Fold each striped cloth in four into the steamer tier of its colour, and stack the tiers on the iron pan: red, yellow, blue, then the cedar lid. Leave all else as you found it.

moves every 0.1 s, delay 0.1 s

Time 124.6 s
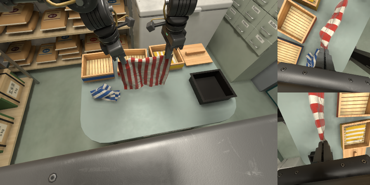C560 R528602353500600499477501597002e582512335 L481601344524597508534499406002e409524315

hold
hold
hold
hold
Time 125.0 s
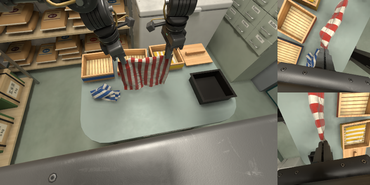C560 R528602353500600499477501597002e582512335 L481601344524597508534499406002e409524315

hold
hold
hold
hold
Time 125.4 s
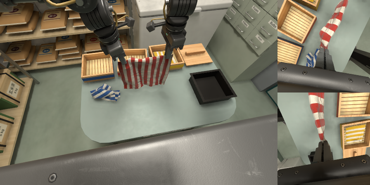C560 R528602353500600499477501597002e582512335 L481601344524597508534499406002e409524315

hold
hold
hold
hold
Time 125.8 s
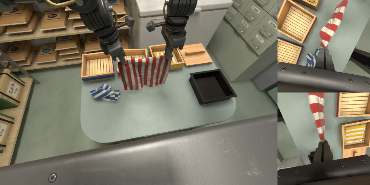C560 R528602353500600499477501597002e582512335 L481601344524597508534499406002e409524315

hold
hold
hold
hold
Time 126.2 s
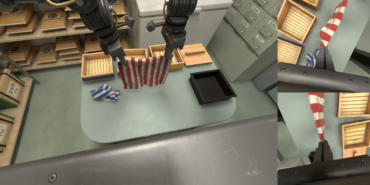C560 R528602353500600499477501597002e582512335 L481601344524597508534499406002e409524315

hold
hold
hold
hold
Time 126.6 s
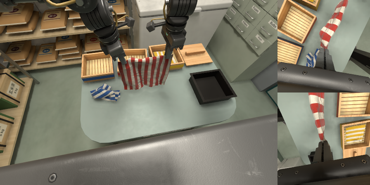C560 R528602353500600499477501597002e582512335 L481601344524597508534499406002e409524315

hold
hold
hold
hold
